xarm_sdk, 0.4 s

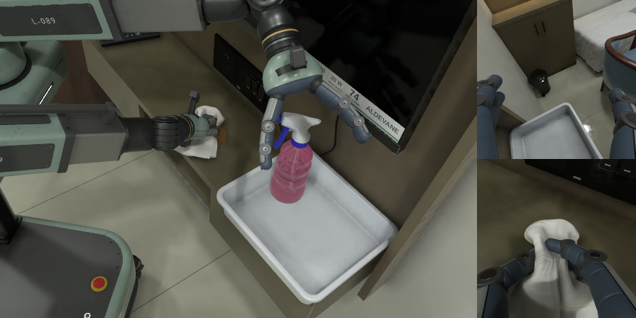R 467 308 746, 22 78 -58, 97 -20 10, 6, tips 0 -22 143, 12 -6 143, -12 8 142. L 684 -25 1069, 42 -77 -48, -91 -34 -25, 126, tips 0 75 145, 12 -74 147, -12 -74 147. Camera 597 -493 1561, -3 65 -76, 99 14 8
right.set_servo_cartesian([466.7, 308.4, 746.0, 169.9, -53.6, 86.7])
right.set_gripper_position(40)
right.move_thumb(0.0, -21.9, 143.3)
right.move_index(11.5, -6.0, 143.1)
right.move_middle(-11.5, 8.3, 142.1)
left.set_servo_cartesian([683.6, -25.1, 1069.4, -152.4, -57.3, -93.2])
left.set_gripper_position(850)
left.move_thumb(0.0, 75.2, 145.4)
left.move_index(11.5, -74.1, 146.5)
left.move_middle(-11.5, -74.1, 146.5)

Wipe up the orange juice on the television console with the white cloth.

right.set_servo_cartesian([533.8, 258.9, 744.2, 170.0, -53.2, 86.2])
right.set_gripper_position(0)
right.move_thumb(0.0, -5.2, 136.3)
right.move_index(11.5, -18.4, 135.8)
right.move_middle(-11.5, 4.4, 140.3)
left.set_servo_cartesian([683.9, -25.5, 1069.2, -152.5, -57.3, -93.2])
